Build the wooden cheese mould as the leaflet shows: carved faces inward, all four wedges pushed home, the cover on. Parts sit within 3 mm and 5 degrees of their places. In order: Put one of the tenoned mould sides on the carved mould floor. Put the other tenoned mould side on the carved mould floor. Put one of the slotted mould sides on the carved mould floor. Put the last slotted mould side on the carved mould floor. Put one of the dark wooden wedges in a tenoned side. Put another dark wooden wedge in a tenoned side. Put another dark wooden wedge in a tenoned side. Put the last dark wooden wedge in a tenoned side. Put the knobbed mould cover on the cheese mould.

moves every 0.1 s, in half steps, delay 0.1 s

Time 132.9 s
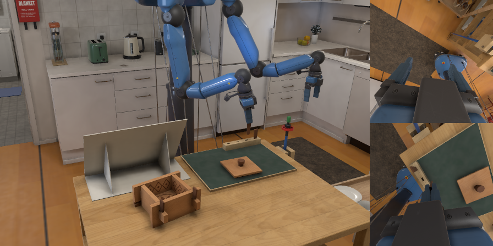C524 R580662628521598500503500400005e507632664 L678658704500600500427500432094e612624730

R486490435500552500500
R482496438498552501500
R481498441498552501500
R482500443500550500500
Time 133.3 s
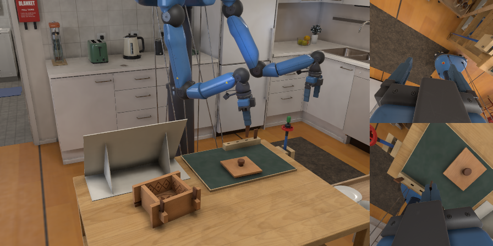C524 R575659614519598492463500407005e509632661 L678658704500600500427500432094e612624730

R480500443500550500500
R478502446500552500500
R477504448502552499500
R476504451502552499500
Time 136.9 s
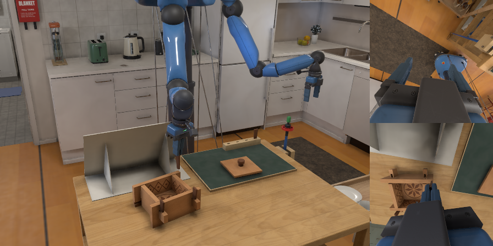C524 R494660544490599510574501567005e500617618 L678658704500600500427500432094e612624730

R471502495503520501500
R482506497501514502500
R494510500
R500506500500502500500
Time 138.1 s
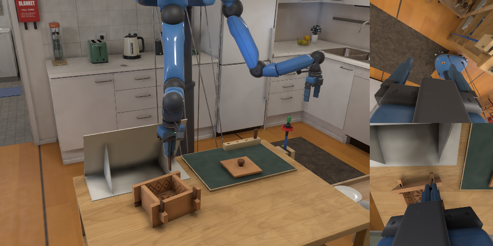C524 R487661543492599513584500555005e496615616 L678658704500600500427500432094e612624730

hold
R504514501
R506526500
R506530498
R505528496
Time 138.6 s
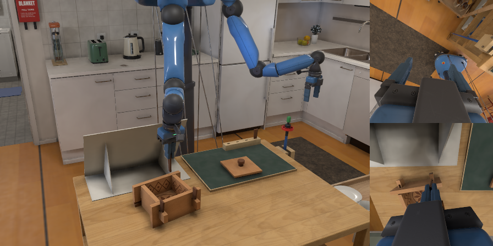C524 R487664543492599513584500555005e496616616 L678658704500600500427500432094e612624730

R506526498
R504522501
R504520501
R504520501
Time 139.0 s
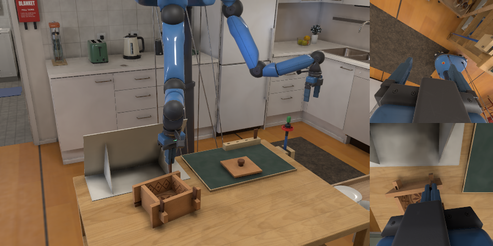C524 R487670543492599513583500555005e496616616 L678658704500600500427500432094e612624730

R504526499
R504528499
R504526499
R504524501
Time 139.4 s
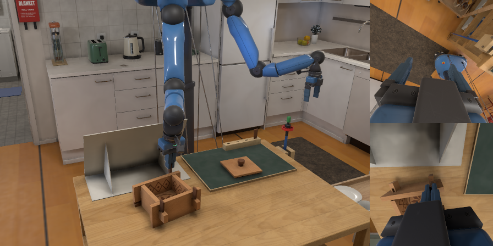C524 R487675542492599513584500555005e496616616 L678658704500600500427500432094e612624730

R504514501
hold
hold
R504502501500500500511
hold
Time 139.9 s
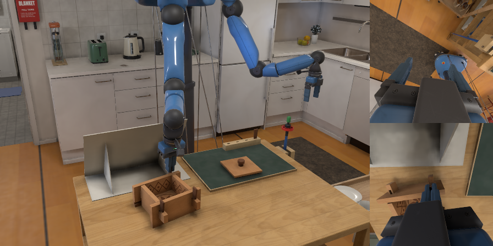C524 R488678542492599512584500555005e496616616 L678658704500600500427500432094e612624730

hold
hold
hold
hold
R504482501500500500520
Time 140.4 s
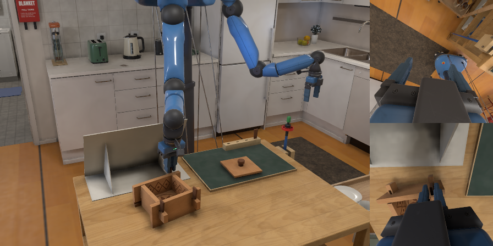C524 R488678542492599512584500555016e496616616 L678658704500600500427500432094e612624730

R504462501500498500500
R513454502500494500500
R527456504500488500500
R551464509496478499500
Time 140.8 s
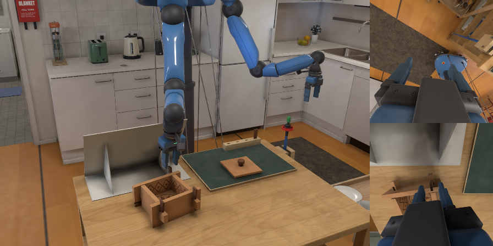C524 R488671543492599512582500557036e497616617 L678658704500600500427500432094e612624730

R576474514491470499500
R588482518487464498500
R591488521484460497500
R590494524481458493500
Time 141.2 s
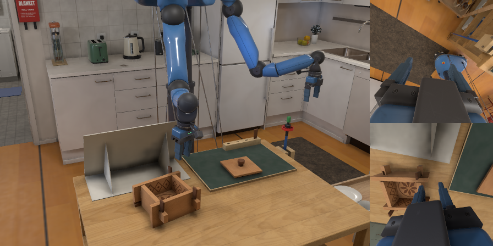C524 R502664545492600503568503573036e502620623 L678658704500600500427500432094e612624730

R585496523479456492500
R579498525477456493500
R577500526477458493500
R576500528477458493500
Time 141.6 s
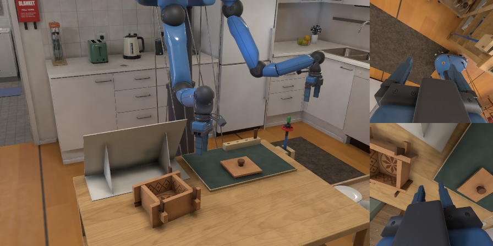C524 R521662551499599485541515590036e506626635 L678658704500600500427500432094e612624730

R577502530479456494500
R576502534482454495500
R575502537485454499500
R574504541488452502500
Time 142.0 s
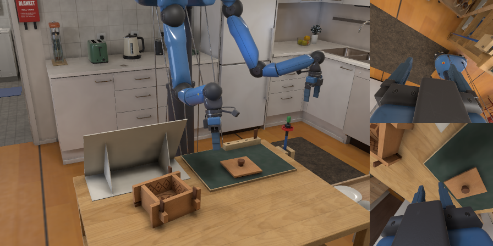C524 R537662558511595470509529595036e505630647 L678658704500600500427500432094e612624730

R573504544491452505500
R570506547494452508500
R566506550495452510500
R563506553495452510500
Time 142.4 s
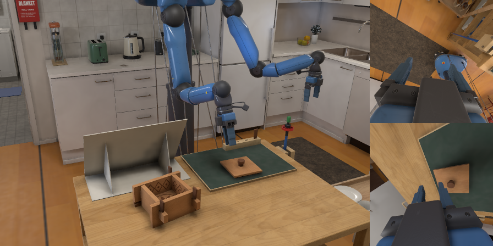C524 R552662568519593468473536589036e506631653 L678658704500600500427500432094e612624730

R562508556494452508500
R559510559494452508500
R556510564495452510500
R552510565495452510500
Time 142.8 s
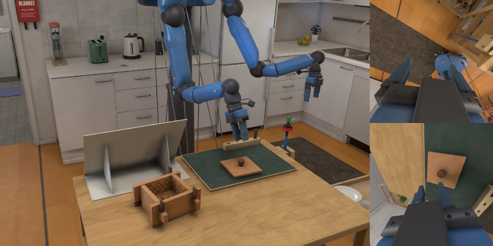C524 R565663581524593471440537571036e507632657 L678658704500600500427500432094e612624730

R550510566495454512500
R547512569499454515500
R543512570500456519500
R542512571499456523500
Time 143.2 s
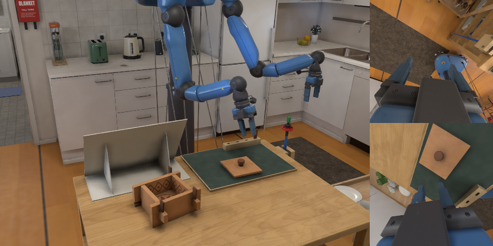C524 R576664597524594477415532543036e508632660 L678658704500600500427500432094e612624730

R540514573499456523500
R537514576498458521500
R536514579498458521500
R534514581498458520500
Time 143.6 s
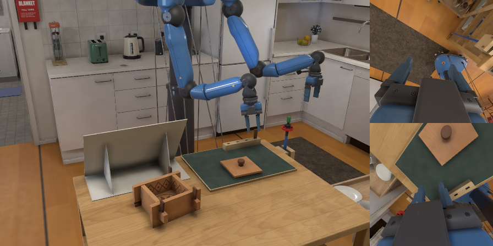C524 R584666614514597481402517511036e513631661 L678658704500600500427500432094e612624730

R533516584497458518500
R531518583496460514500
R527518577497464509500
R521518567497472505500
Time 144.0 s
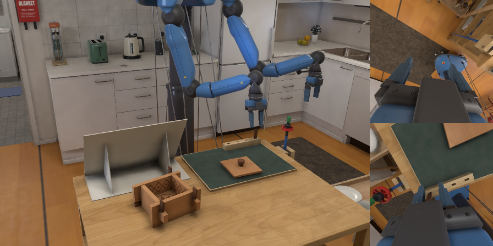C524 R590669633507598481402503479036e517630665 L678658704500600500427500432094e612624730

R517520553499478503500
R511524534500486500500
R507526517502492499500
R506518504
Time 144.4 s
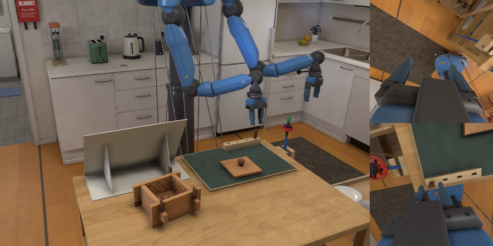C524 R593672645508598480408500462036e516631667 L678658704500600500427500432094e612624730

hold
R506506498500500500500
hold
hold
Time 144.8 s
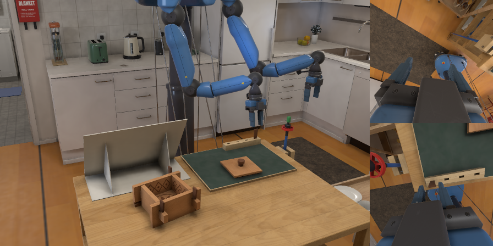C524 R593674645509598481408500460036e516631668 L678658704500600500427500432094e612624730

hold
R504508499
hold
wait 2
R504516499
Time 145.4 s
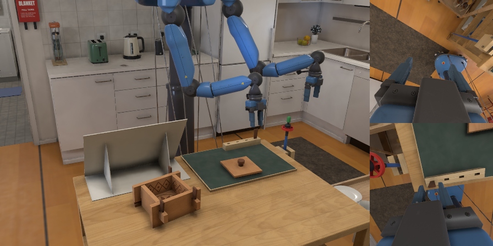C524 R593674645509598481408500460036e516631668 L678658704500600500427500432094e612624730

R504528499
R506534498
R506534498
R504530499
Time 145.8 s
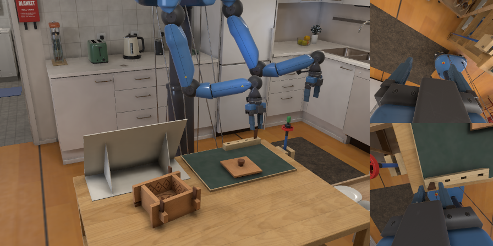C524 R593679645508598481408500460036e515631668 L678658704500600500427500432094e612624730

R504526501
R506516500
hold
hold
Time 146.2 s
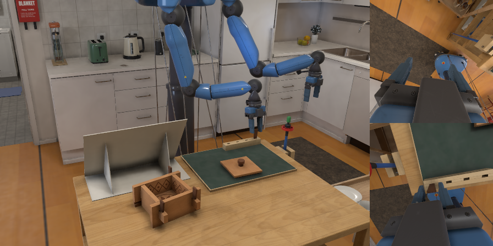C524 R593683645509598481408500460036e515631668 L678658704500600500427500432094e612624730

R504506499500500500464
hold
hold
hold
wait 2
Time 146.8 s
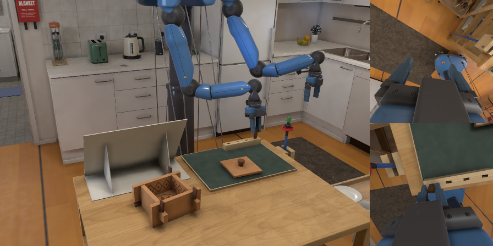C524 R593683645509598481408500460021e514631668 L678658704500600500427500432094e612624730

hold
hold
R506486500
R506464498
R503448497501502502500
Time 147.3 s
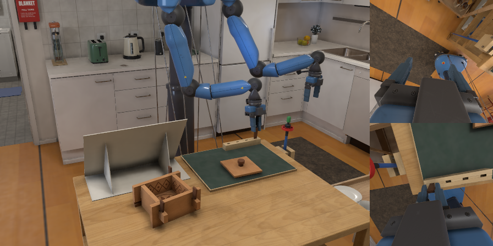C524 R593680645509598481408501460021e515631668 L678658704500600500427500432094e612624730

R496438493501504502500
R479436475500508500500
R462440453500512500500
R451450432498516494500
